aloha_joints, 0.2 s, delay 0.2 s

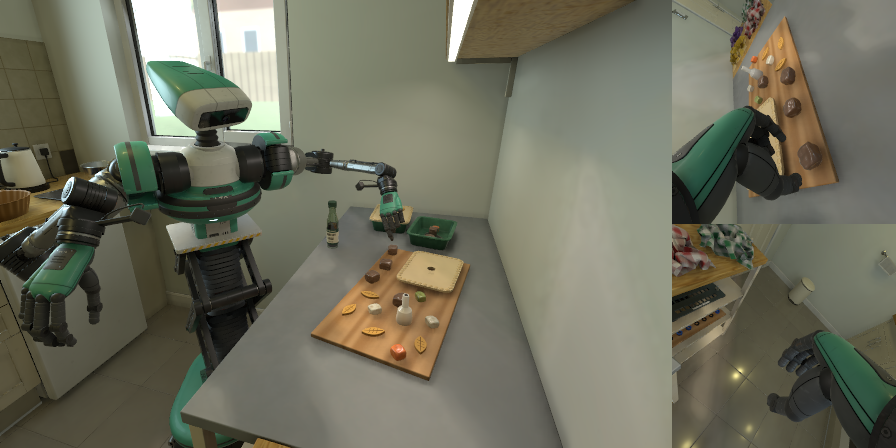R joints 51 54 -24 113 35 -109 61, 520 -349 177, 0 -1 -100, 78 -63 0, 40, tips 15 19 124, 21 74 125, 4 74 126, -12 75 122, -27 77 109. L joints 116 124 -107 115 104 -60 -66, 340 505 86, 22 20 -96, -68 73 0, 32, tips 15 -15 124, 15 -79 126, 7 -44 74, -10 -41 66, -22 -39 59. Torso joints 240. Base. Camera 1139 -245 540, -78 51 -36, 55 84 0
[2.024, 2.168, -1.869, 2.011, 1.818, -1.046, -1.158, 0.33, 0.015, -0.015, 0.124, 0.015, -0.079, 0.126, 0.007, -0.044, 0.074, -0.010, -0.041, 0.066, -0.022, -0.039, 0.059, 0.887, 0.937, -0.413, 1.972, 0.605, -1.896, 1.061, 0.41, 0.015, 0.019, 0.124, 0.021, 0.074, 0.125, 0.004, 0.074, 0.126, -0.012, 0.075, 0.122, -0.027, 0.077, 0.109, 0.240, 0.000, 0.000, 0.000]

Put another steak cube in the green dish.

[2.022, 2.166, -1.970, 2.005, 1.773, -0.944, -1.152, 0.28, 0.015, -0.018, 0.124, 0.015, -0.077, 0.126, 0.006, -0.044, 0.074, -0.010, -0.040, 0.066, -0.021, -0.040, 0.058, 0.887, 0.938, -0.412, 1.973, 0.606, -1.896, 1.061, 0.42, 0.015, 0.019, 0.124, 0.021, 0.074, 0.126, 0.004, 0.074, 0.126, -0.012, 0.075, 0.121, -0.028, 0.077, 0.109, 0.240, 0.000, 0.000, -0.001]
